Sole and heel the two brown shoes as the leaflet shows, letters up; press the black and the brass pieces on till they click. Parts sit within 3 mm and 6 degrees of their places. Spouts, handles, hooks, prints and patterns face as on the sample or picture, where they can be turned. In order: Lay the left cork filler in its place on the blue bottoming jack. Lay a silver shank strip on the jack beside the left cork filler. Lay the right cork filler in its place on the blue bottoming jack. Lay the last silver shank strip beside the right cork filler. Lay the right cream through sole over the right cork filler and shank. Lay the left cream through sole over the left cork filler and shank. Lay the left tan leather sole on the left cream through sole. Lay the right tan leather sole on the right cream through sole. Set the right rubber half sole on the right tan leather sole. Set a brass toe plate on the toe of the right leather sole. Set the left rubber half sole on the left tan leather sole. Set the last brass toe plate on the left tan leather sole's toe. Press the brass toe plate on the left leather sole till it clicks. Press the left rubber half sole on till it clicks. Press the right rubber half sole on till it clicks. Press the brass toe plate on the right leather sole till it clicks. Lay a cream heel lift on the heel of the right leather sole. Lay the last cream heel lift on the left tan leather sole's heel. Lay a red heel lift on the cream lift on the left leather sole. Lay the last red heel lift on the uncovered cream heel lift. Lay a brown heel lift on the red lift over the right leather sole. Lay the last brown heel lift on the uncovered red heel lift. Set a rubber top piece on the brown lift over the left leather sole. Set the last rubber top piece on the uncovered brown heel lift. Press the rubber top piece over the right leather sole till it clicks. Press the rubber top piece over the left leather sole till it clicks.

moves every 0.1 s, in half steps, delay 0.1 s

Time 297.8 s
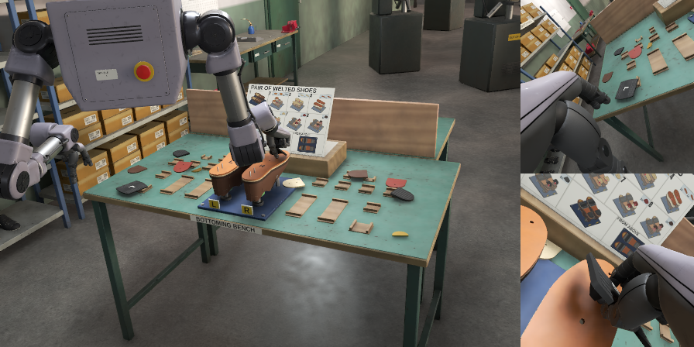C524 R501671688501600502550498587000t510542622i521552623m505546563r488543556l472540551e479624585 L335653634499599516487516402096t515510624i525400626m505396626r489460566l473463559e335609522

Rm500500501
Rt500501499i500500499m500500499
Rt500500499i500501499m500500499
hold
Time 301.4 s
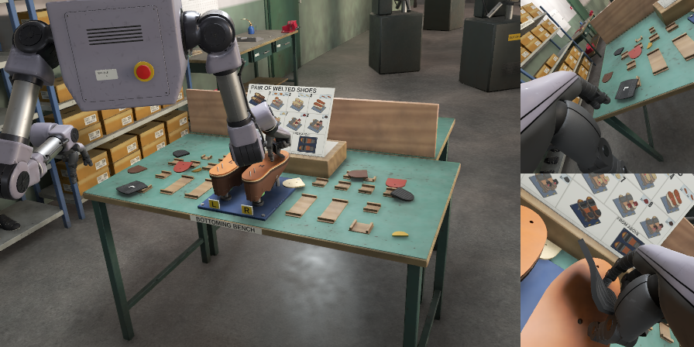C524 R501671688501600502550498587033t515513625i524581626m505544573r489540566l473538559e479624585 L335653634499599516487516402096t515510624i525400626m505396626r489460566l473463559e335609522

Rt500494500i500501500
Rt500493499i501504500
Ri500503500
Rt500495499i501504500
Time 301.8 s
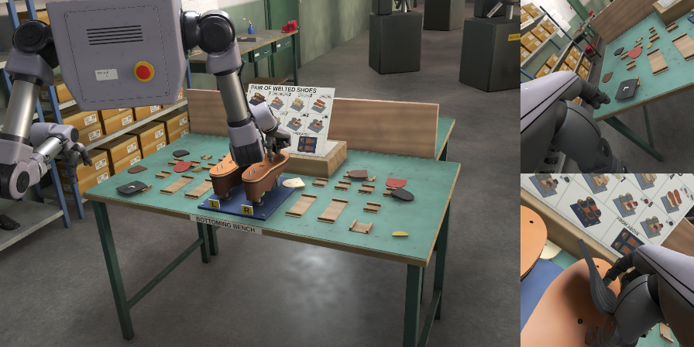C524 R501671688501600502550498587043t515505624i524584626m505544574r489540566l473538559e479624585 L335653634499599516487516402096t515510624i525400626m505396626r489460566l473463559e335609522

Rt500496500i501504500
Rt500496500i501505500
Ri500503500
Rt500496500i500503500
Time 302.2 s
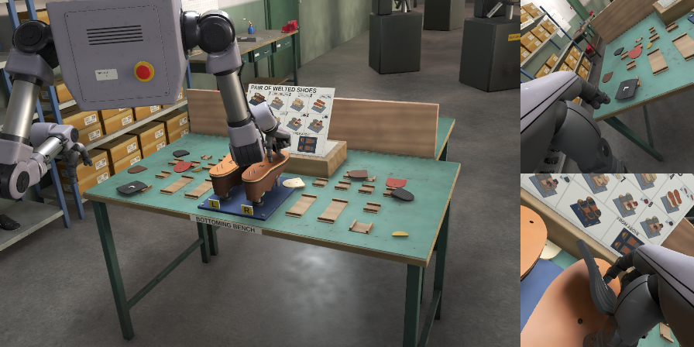C524 R501671688501600502550498587050t515501624i524588626m505544574r489540566l473538559e479624585 L335653634499599516487516402096t515510624i525400626m505396626r489460566l473463559e335609522

Ri500503500
Rt500496500i501504500
hold
Rt500496500i500504500
Rt500498500
Rt500496500i500504500
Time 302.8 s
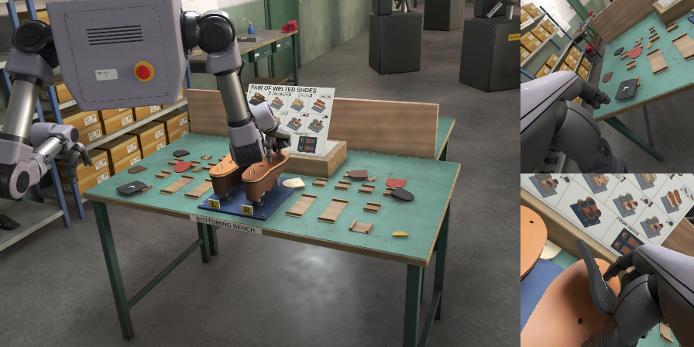C524 R501671688501600502550498587059t515494624i525594626m505544574r489540566l473538559e479624585 L335653634499599516487516402096t515510624i525400626m505396626r489460566l473463559e335609522

Ri500503500
Rt500499500
Rt500499500i500502500
Ri500502500
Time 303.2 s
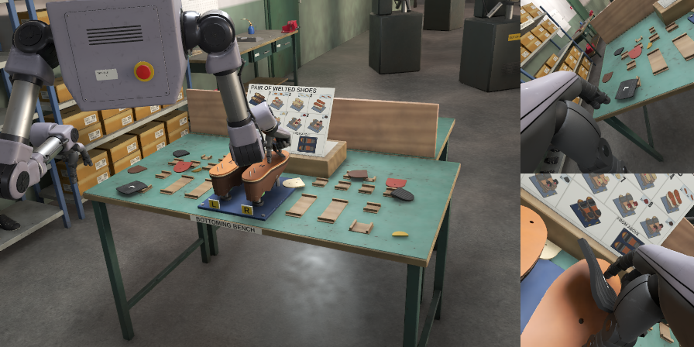C524 R501671688501600502550498587064t515492624i525598626m505544574r489540566l473538559e479624585 L335653634499599516487516402096t515510624i525400626m505396626r489460566l473463559e335609522

Ri500502500
Rt500498499i500503500
Rt501499499
hold
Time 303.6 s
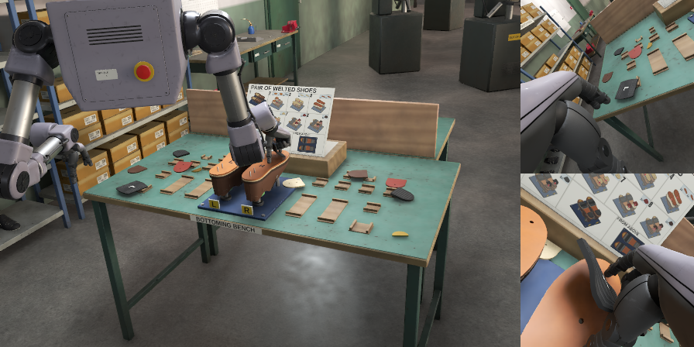C524 R501671688501600502550498587067t515490623i526601626m505544574r489540566l473538559e479624585 L335653634499599516487516402096t515510624i525400626m505396626r489460566l473463559e335609522

Rt501501500
Rt501503501
Rt500504501
Rt500505501
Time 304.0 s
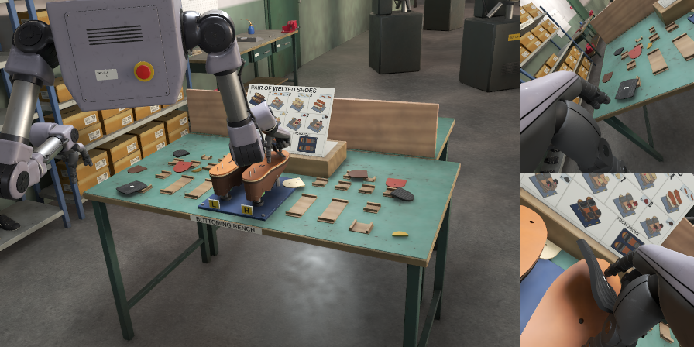C524 R501671688501600502550498587066t516492623i526602626m505544574r489540566l473538559e479624585 L335653634499599516487516402096t515510624i525400626m505396626r489460566l473463559e335609522

hold
Rt500501500
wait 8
Rt499500500
hold
hold
hold
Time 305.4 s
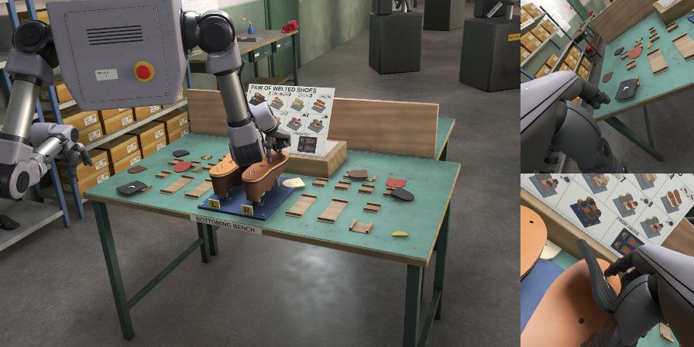C524 R501671688501600502550498587063t515494624i526602626m505544574r489540566l473538559e479624585 L335653634499599516487516402096t515510624i525400626m505396626r489460566l473463559e335609522

hold
hold
hold
Rt501500500
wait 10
Rt499501500
hold
hold
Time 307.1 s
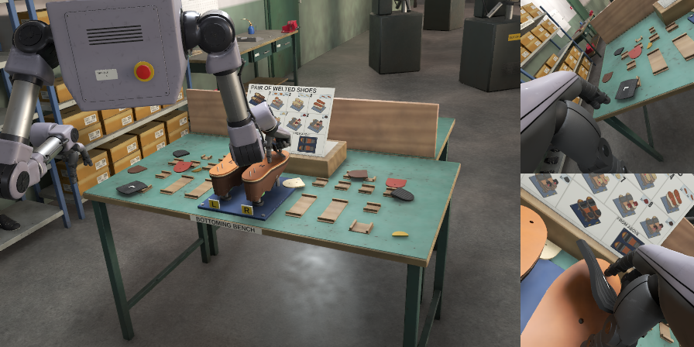C524 R501671688501600502550498587063t515495624i526602626m505544574r489540566l473538559e479624585 L335653634499599516487516402096t515510624i525400626m505396626r489460566l473463559e335609522

hold
hold
hold
Rt501500500
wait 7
Rt500501501i500498500
Rt500499500i500502500
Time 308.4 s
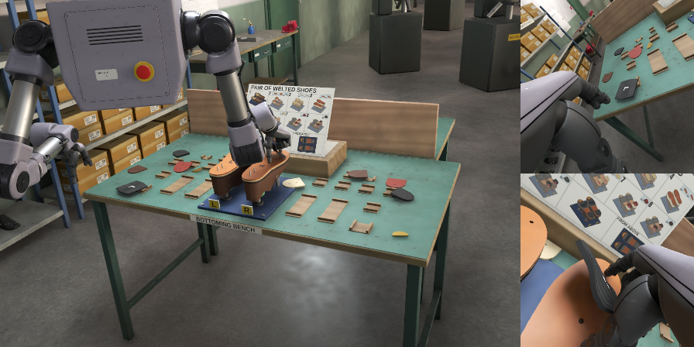C524 R501671688501600502550498587062t516495624i526602626m505544574r489540566l473538559e479624585 L335653634499599516487516402096t515510624i525400626m505396626r489460566l473463559e335609522

Rt500498499
Rt500498499
Rt500499500
Rt500498500
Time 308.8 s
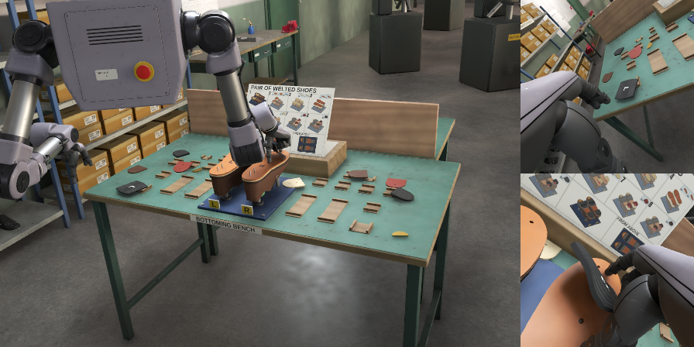C524 R501671688501600502550498587064t516494623i526603625m505544574r489540566l473538559e479624585 L335653634499599516487516402096t515510624i525400626m505396626r489460566l473463559e335609522

Rt499497500
Rt499496500
hold
hold
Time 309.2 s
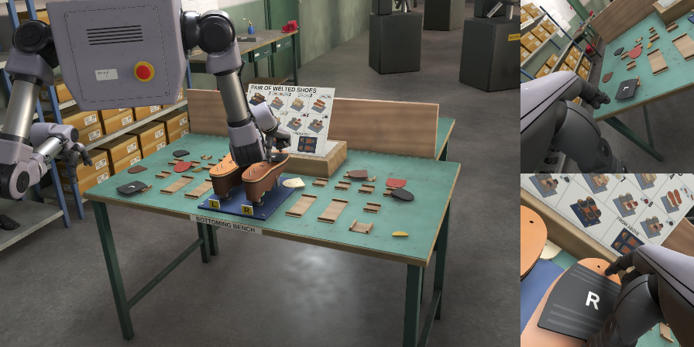C524 R501671688501600502550498587068t515490623i526604625m505544574r489540566l473538559e479624585 L335653634499599516487516402096t515510624i525400626m505396626r489460566l473463559e335609522

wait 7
Rt500505501i499495501
Rt500506502
Ri500495501m500500498r500500499l500500499
Rt500501500i500499500m500500501r500500501l500499500
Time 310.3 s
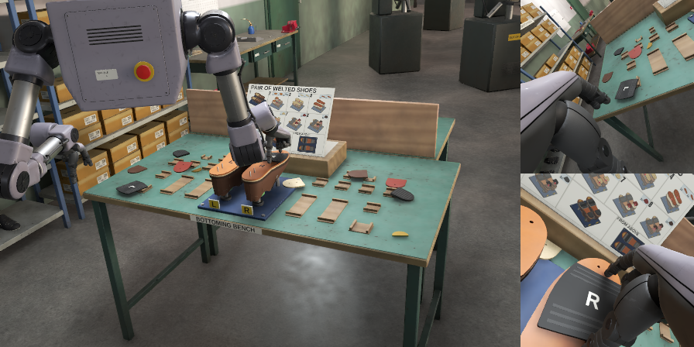C524 R501671688501600502550498587064t515493624i525600626m505544574r489540566l473538559e479624585 L335653634499599516487516402096t515510624i525400626m505396626r489460566l473463559e335609522

R500500500500502500500t500502500i500498500m500500499r500500499l500500499
R500500500500506500500m500500499r500500499
R498500500500508500500m500500498r500500498l500501498
R496500500500510500500t500502500i500498500m500500498
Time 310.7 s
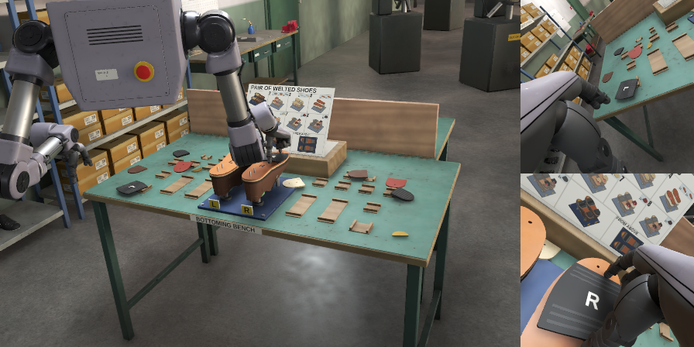C524 R501671688501600502552498586061t515495625i525598626m505544573r489540565l473538559e479624585 L335653634499599516487516402096t515510624i525400626m505396626r489460566l473463559e335609522

R496500500500510500500r500500499
R498500500500510500500
R500500500500510500500
Rm500500501
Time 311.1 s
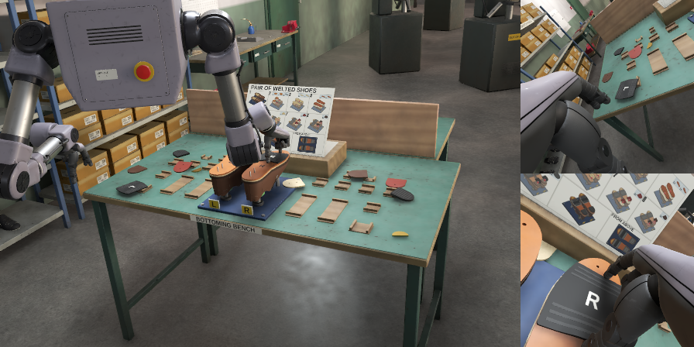C524 R500671688501600502558498582060t515495624i525597626m505544571r489540564l473538557e477624586 L335653634499599516487516402096t515510624i525400626m505396626r489460566l473463559e335609522

Rl500500501
Rt500501500r500500501
hold
R500500502
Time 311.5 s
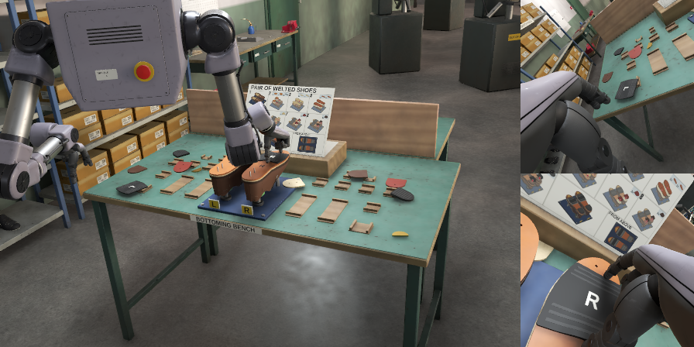C524 R500671688501600502560498580060t515495624i525596626m505544572r489540564l473538558e476624586 L335653634499599516487516402096t515510624i525400626m505396626r489460566l473463559e335609522

Rm500500501
R498500502
R498500500i500501500
hold
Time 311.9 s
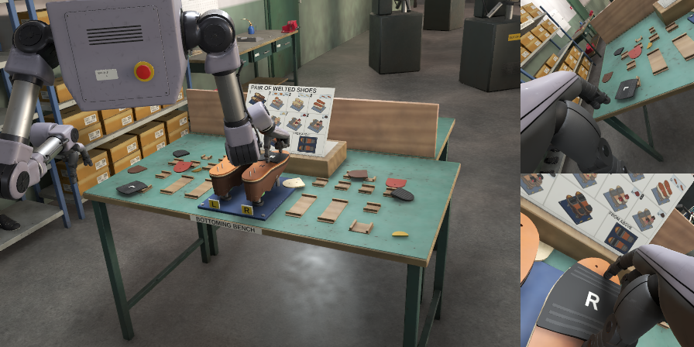C524 R500671688501600502560498580060t514495624i525596626m505544573r489540565l473538558e476624586 L335653634499599516487516402096t515510624i525400626m505396626r489460566l473463559e335609522

R500500498
hold
R502500498
hold
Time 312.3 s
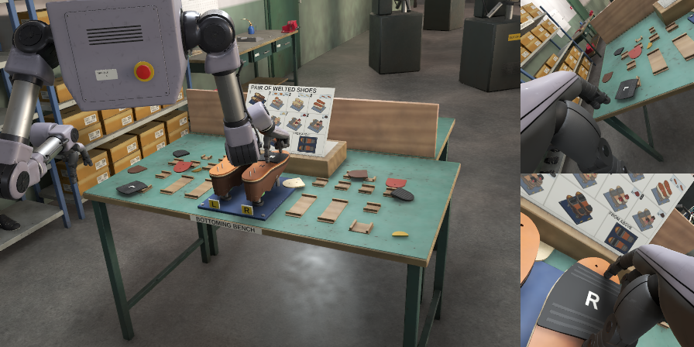C524 R500671688501600502560498580060t514495624i525597626m505544573r489540565l473538558e476624586 L335653634499599516487516402096t515510624i525400626m505396626r489460566l473463559e335609522

R502502500
Rt500499500m500500501r500500502l500499501
R500500502i500501500
Rt501496500i501505500r500500501
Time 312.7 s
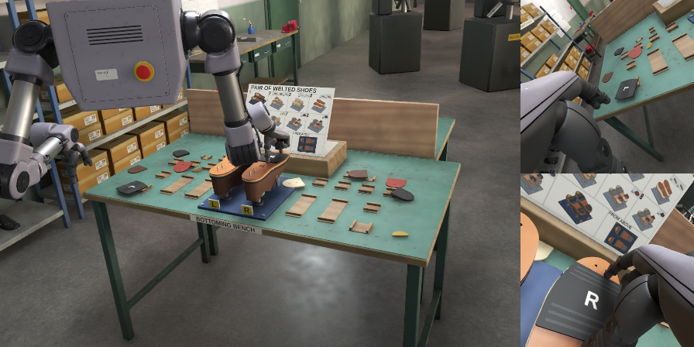C524 R500671688501600502560498580060t514495624i525597626m505544574r489540566l473538559e476624586 L335653634499599516487516402096t515510624i525400626m505396626r489460566l473463559e335609522

Rt501494499i501508499l500500501
Ri501505499
hold
hold
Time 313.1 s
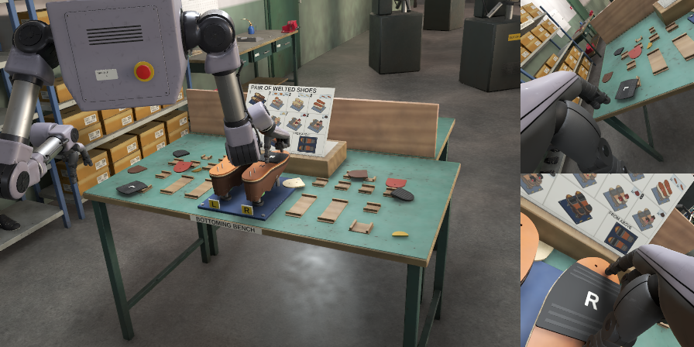C524 R500671688501600502560498580069t515489623i526604625m505544574r489540566l473537560e476624586 L335653634499599516487516402096t515510624i525400626m505396626r489460566l473463559e335609522

hold
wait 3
R500488498
R502476498
R506462494
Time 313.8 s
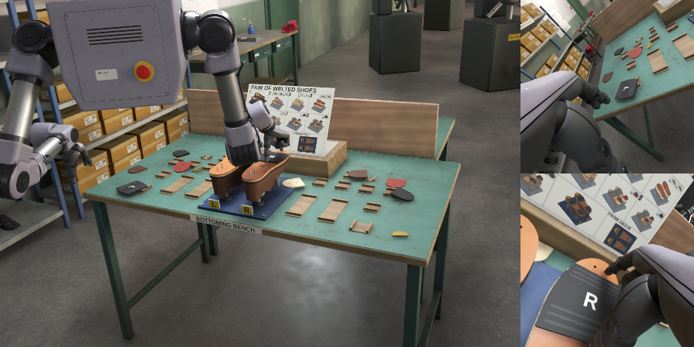C524 R500669688501600502560498580070t515489623i526604625m505544574r489540566l473537560e476624586 L335653634499599516487516402096t515510624i525400626m505396626r489460566l473463559e335609522

R510454490
R512454491
R512464493
R506480494
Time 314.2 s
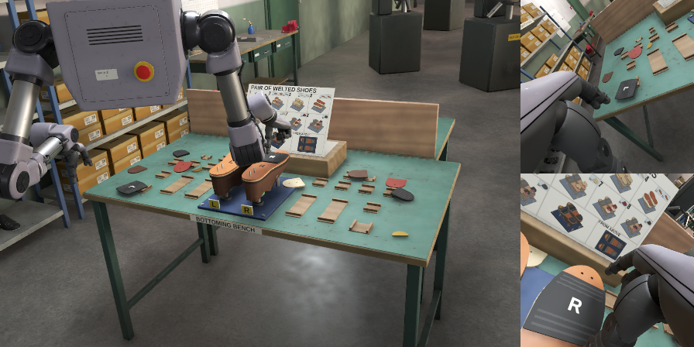C524 R502660686501600502560498580070t515489623i526604625m505544574r489540566l473537560e479624585 L335653634499599516487516402096t515510624i525400626m505396626r489460566l473463559e335609522

hold
hold
hold
hold
R511504488500504500500t500508501i500493501
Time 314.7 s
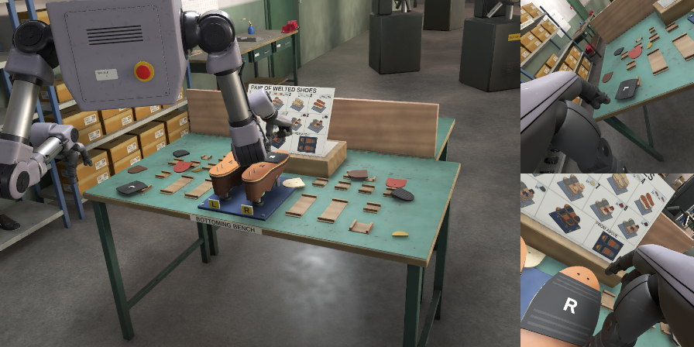C524 R503659686501600502560498580070t515489623i526604625m505544574r489540566l473537560e481624585 L335653634499599516487516402096t515510624i525400626m505396626r489460566l473463559e335609522

R525508471500510500500t500511501i499490501
R540512454500514500500t500513501i499488501
R551518440500518500500t500512500i499489500
R561522429500522500500t500511500i499489500
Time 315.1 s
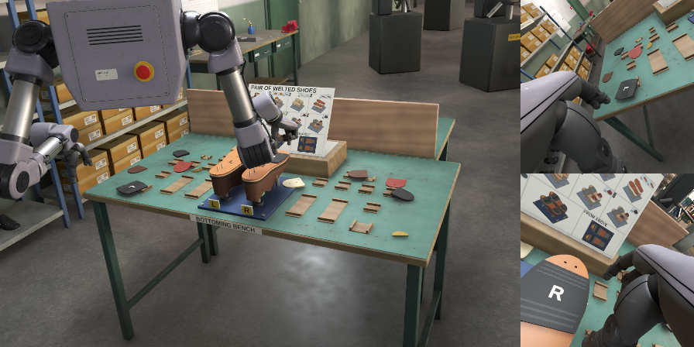C524 R509661679501600502566498575052t515501624i525593626m505544574r489540566l473537560e485623579 L335653634499599516487516402096t515510624i525400626m505396626r489460566l473463559e335609522

R570524419498526500500t500512500i499489500
R572522415498526500500t499506500i499490500
R574524413500526500500t500505500i500496500
R572524415500526500500i500497500
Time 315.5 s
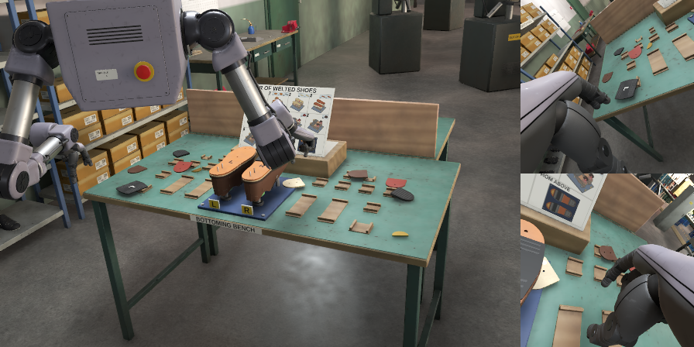C524 R524666661501600501579498561034t515513624i523580626m505544574r489540566l473537560e500618565 L335653634499599516487516402096t515510624i525400626m505396626r489460566l473463559e335609522

R572524415500526500500t500502500
R574524415500526500500t500498500i500498500
R574524415500526500500t500504500i499493499m500500499r500500499l500500499
R572524415500528500500t500501500i500499500m500500501r500499500l500500499
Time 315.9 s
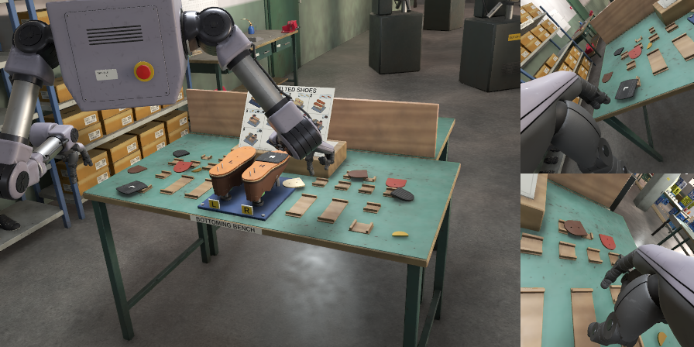C524 R542672640501600501590498543031t515514624i523576626m505544574r489540566l473537560e519603549 L335653634499599516487516402096t515510624i525400626m505396626r489460566l473463559e335609522

R572526415498528500500i500501500r500500501l500501500
R574526415498526500500m500500501r500500501l500500501
R572524417500526500500
R574524413500528500500
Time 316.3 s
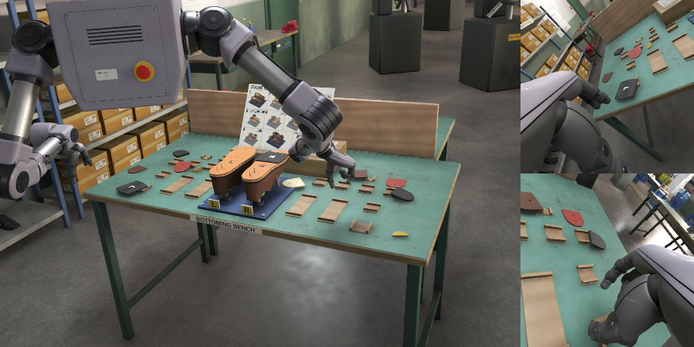C524 R557677622501600501597499524030t515515624i523577626m505544575r489540567l473538560e530589544 L335653634499599516487516402096t515510624i525400626m505396626r489460566l473463559e335609522

R574524413500528500500
R572522417500526500500
R574524415498526500500
R574524413498526500500
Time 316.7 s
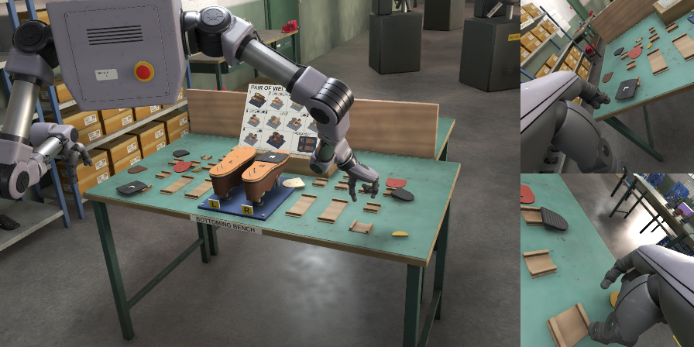C524 R574682603501600500600499504030t515515624i523577626m505544575r489540567l473537560e535580542 L335653634499599516487516402096t515510624i525400626m505396626r489460566l473463559e335609522

R570522419500526498500t500499500i500502500
R563520425500524498500t500495500i501505500
R555520432500520500500t500494500i501506500
R542514448500516500500
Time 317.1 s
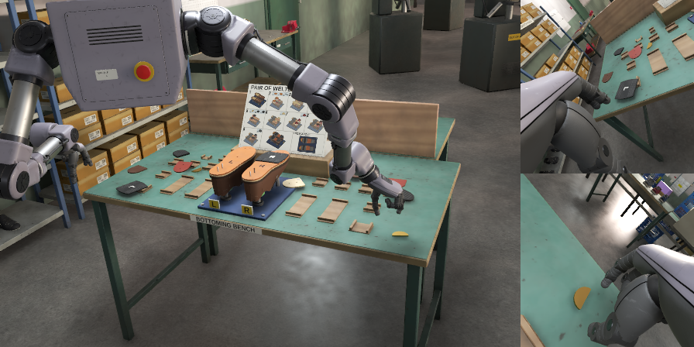C524 R587687587501600501599499486036t515512624i524581626m505544575r489540567l473537560e535579541 L335653634499599516487516402096t515510624i525400626m505396626r489460566l473463559e335609522

R530510465498512500500t500498500
R515506483
hold
R500500498
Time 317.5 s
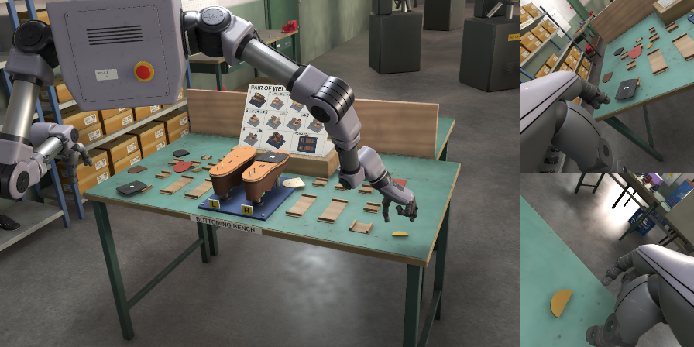C524 R592688582501600500598499481039t515510624i524583626m505544575r489540567l473537560e534580541 L335653634499599516487516402096t515510624i525400626m505396626r489460566l473463559e335609522

hold
R502500502
R504508506500502498500
R505518512500504500500
R505530520500504500500
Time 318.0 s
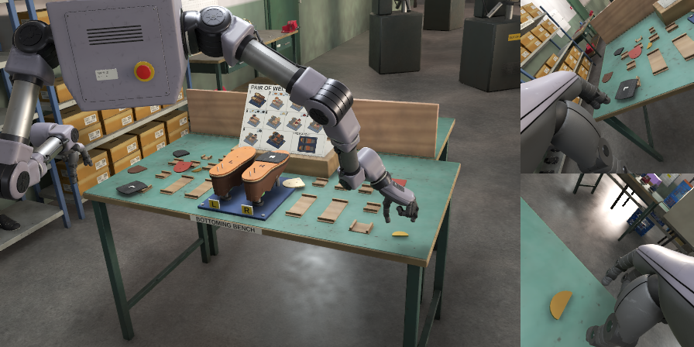C524 R592690583502600500598498480039t515510624i524583626m505544575r489540567l473537560e533582541 L335653634499599516487516402096t515510624i525400626m505396626r489460566l473463559e335609522

R509536524500506500500
R509544526500508500500
R509546526500508498500
R505544522
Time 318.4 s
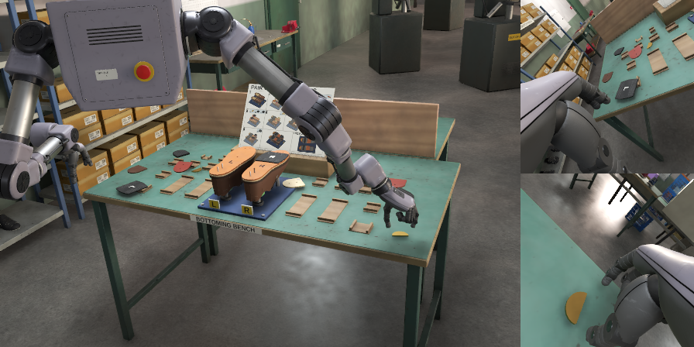C524 R594699588501600500597499475039t515510624i524583626m505544575r489540567l473537560e525598551 L335653634499599516487516402096t515510624i525400626m505396626r489460566l473463559e335609522

R503538512500502500500
R504532504
R502522502
R498512500
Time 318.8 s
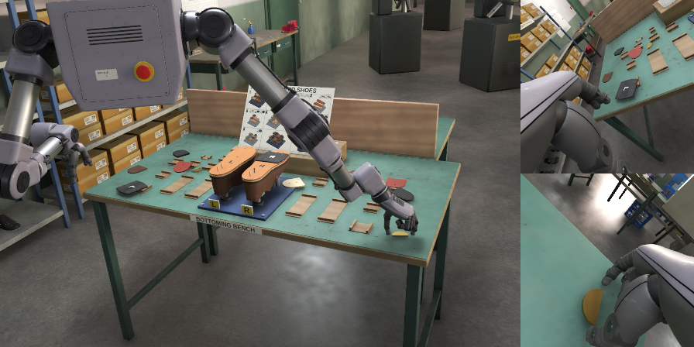C524 R595706590501600500596499474039t515510624i524583626m505544575r489540567l473537560e521604558 L335653634499599516487516402096t515510624i525400626m505396626r489460566l473463559e335609522

hold
hold
Rt500502500i500498500
Rt500505500i500495500
hold
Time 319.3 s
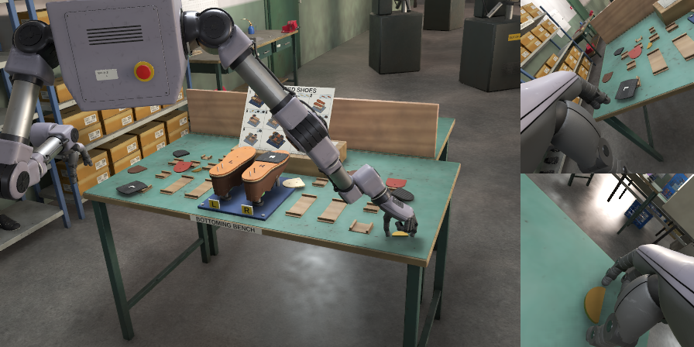C524 R595707590501600500596499474038t515510624i524583626m505544575r489540567l473537560e520605560 L335653634499599516487516402096t515510624i525400626m505396626r489460566l473463559e335609522

Ri500495500
Rt500503500i500495500
Ri500495500
Rt500499500i500499500
